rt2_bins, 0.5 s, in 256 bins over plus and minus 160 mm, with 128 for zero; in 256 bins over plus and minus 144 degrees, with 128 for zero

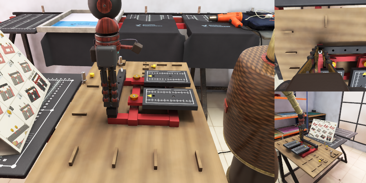R 571 173 101, 0 0 -100, 17 -99 0, 14. Camera 370 729 461, 18 -85 -50, -98 -21 -1

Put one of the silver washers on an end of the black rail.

0 128 128 124 128 128 128 207
